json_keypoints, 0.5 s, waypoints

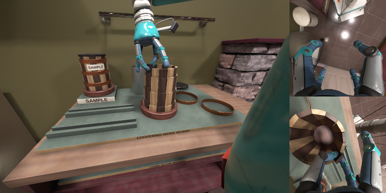R 366 -326 200, -24 6 -97, 16 99 2, 2, tips 0 -7 122, 75 0 122, 0 8 122, -75 0 122. L 313 360 282, 1 -1 -100, -89 -46 0, 102, tips 0 58 123, 58 0 123, 0 -58 123, -58 0 123. Base. Head -46 26. Camera 139 -66 256, 62 -65 -43, -72 -69 0
{"right": {"points": [395.1, -333.7, 316.2, 364.5, -336.7, 199.7, 368.0, -315.4, 200.2], "thumb": [0.0, -7.0, 122.0], "index": [75.3, 0.0, 121.8], "middle": [0.0, 8.0, 122.3], "ring": [-75.4, 0.0, 121.9]}, "left": {"points": [311.9, 361.2, 401.7, 258.7, 331.9, 281.5, 366.9, 387.9, 281.8], "thumb": [0.0, 57.7, 122.9], "index": [57.6, 0.0, 123.2], "middle": [0.0, -57.6, 123.3], "ring": [-57.6, 0.0, 123.2]}, "base": [0.0, 0.0, 0.000], "head": [-0.807, 0.449]}

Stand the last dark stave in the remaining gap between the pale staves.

{"right": {"points": [394.1, -334.2, 301.8, 363.2, -336.5, 185.5, 366.5, -316.7, 185.9], "thumb": [0.0, 14.6, 106.6], "index": [75.4, 0.0, 122.2], "middle": [0.0, -22.0, 98.4], "ring": [-75.1, 0.0, 122.1]}, "left": {"points": [312.8, 360.5, 401.5, 259.3, 331.2, 281.4, 367.9, 387.4, 281.6], "thumb": [0.0, 57.8, 122.6], "index": [58.0, 0.0, 123.9], "middle": [0.0, -58.0, 123.9], "ring": [-58.0, 0.0, 123.9]}}
